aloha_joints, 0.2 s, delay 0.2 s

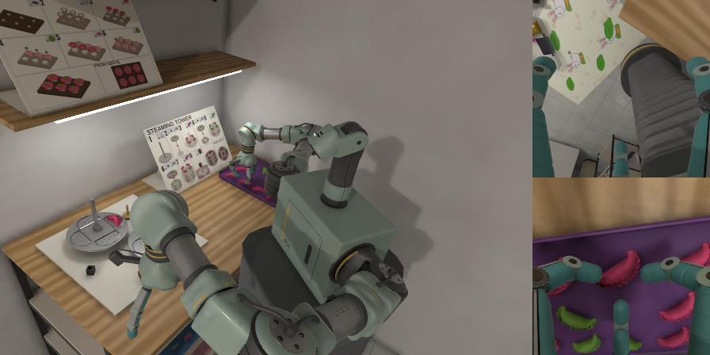R joints 90 142 -104 98 -119 92 -152, -55 -673 848, 0 0 -100, -15 -99 0, 45, tips 0 -30 132, 26 15 133, -27 15 133. L joints 113 20 -88 97 -108 119 -52, 450 49 1105, 0 0 -100, 0 -100 0, 142, tips 0 82 147, 71 -41 147, -71 -41 147. Torso joints 335. Base. Camera 522 495 1721, -43 -72 -55, -89 43 13
[1.975, 0.353, -1.542, 1.687, -1.879, 2.083, -0.914, 1.00, 0.000, 0.082, 0.147, 0.071, -0.041, 0.147, -0.071, -0.041, 0.147, 1.573, 2.483, -1.808, 1.715, -2.083, 1.600, -2.657, 0.32, 0.000, -0.030, 0.132, 0.026, 0.015, 0.133, -0.027, 0.015, 0.133, 0.335, 0.000, 0.000, 0.000]

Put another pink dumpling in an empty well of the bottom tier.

[1.976, 0.353, -1.542, 1.686, -1.878, 2.084, -0.915, 1.00, 0.000, 0.082, 0.147, 0.071, -0.041, 0.147, -0.071, -0.041, 0.147, 1.578, 2.477, -1.816, 1.708, -2.081, 1.589, -2.661, 0.32, 0.000, -0.030, 0.132, 0.027, 0.016, 0.133, -0.027, 0.015, 0.133, 0.334, 0.000, 0.000, 0.000]
